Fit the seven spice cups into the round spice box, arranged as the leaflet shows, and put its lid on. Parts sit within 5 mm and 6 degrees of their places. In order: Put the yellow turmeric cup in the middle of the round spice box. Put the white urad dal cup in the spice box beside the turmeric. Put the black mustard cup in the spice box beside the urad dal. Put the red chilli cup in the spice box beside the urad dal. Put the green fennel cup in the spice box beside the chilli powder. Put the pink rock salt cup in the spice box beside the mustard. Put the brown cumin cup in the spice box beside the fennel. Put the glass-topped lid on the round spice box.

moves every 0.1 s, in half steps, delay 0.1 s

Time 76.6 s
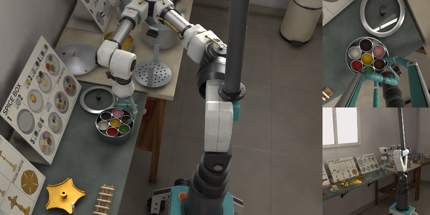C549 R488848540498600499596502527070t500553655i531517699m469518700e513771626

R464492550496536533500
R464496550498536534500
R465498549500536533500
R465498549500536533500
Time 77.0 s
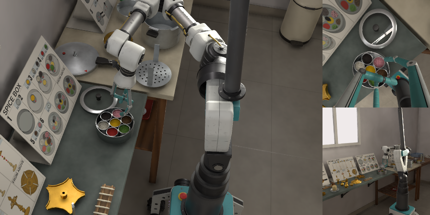C549 R481846549479598498597521506070t500553655i531517699m469518700e524771634

R464498546502536534500e540500523
R464498546505536534500
R462498545506536535500
R462500545508534533500
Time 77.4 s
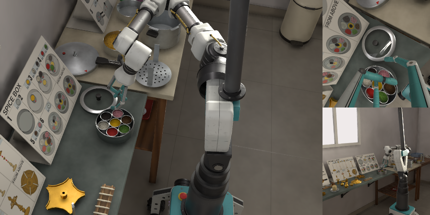C549 R474846558461592506591540486070t500553655i531517699m469518700e530772637

R463504543510534532500
R464512541512536534500
R464518539513536532500
R468520532514534530500
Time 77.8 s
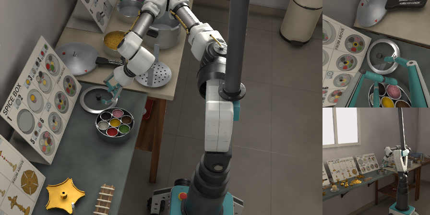C549 R466846567447582520577557472070t500553655i531517699m469518700e529773636

R476516523513530525500
R488510511510520518500
R495504504
hold
